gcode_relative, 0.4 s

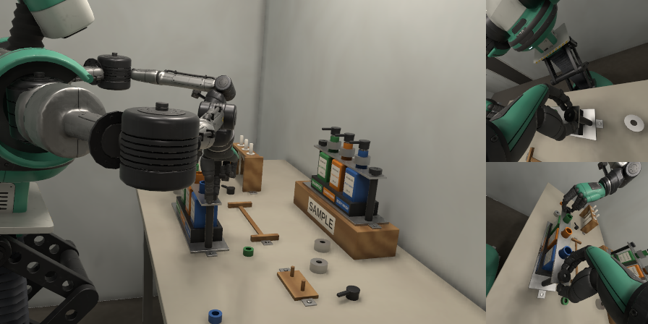R 400 -144 936, 1 0 -100, 51 86 0, 31, tips 16 23 125, 24 69 126, 6 70 126, -10 43 56, -22 41 51. L 462 124 936, -1 1 -100, 96 28 0, 30, tips 17 -24 125, 24 -69 125, 6 -70 125, -10 -41 56, -22 -41 51. Base. Camera -44 -1045 1293, 48 83 -27, 87 -49 6

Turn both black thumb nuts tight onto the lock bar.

T1 G91 G1 X0.0 Y0.0 Z-0.7 A-0.7 B0.5 C41.9 S38.6
T1 M100 (ring) 0.1 -1.7 6.0
T1 M100 (little) 0.0 -1.0 3.0
T2 G91 G1 X-1.0 Y1.3 Z-1.1 A0.2 B-0.6 C40.8 S38.9
T2 M100 (thumb) -0.9 -0.2 0.8
T2 M100 (ring) 0.1 2.0 4.2
T2 M100 (little) -0.2 1.3 3.7
